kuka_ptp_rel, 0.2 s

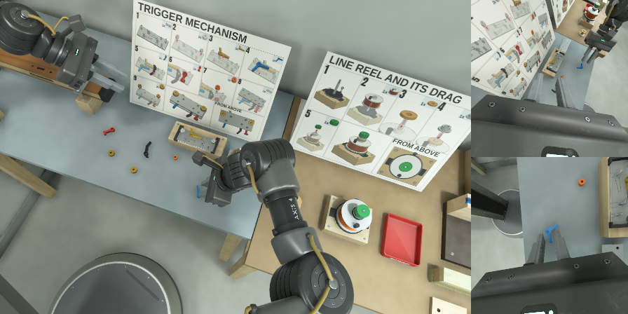R joints 69 19 -80 79 -76 2 -152, 507 -67 54, -20 38 -90, 88 47 0, 20. L joints 46 51 -32 119 -70 -10 -99, 539 222 226, 44 -62 -65, -82 -57 0, 26. Torso joints 830. Base. Camera 309 -231 843, 37 18 -91, 61 -79 9

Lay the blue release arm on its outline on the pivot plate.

R: PTP_REL {A1 0.51, A2 0.23, A3 -2.94, A4 -0.46, A5 2.22, A6 1.49, A7 -1.57}
L: PTP_REL {A1 -0.03, A2 -0.07, A3 -0.05, A4 0.05, A5 0.01, A6 -0.13, A7 0.02}
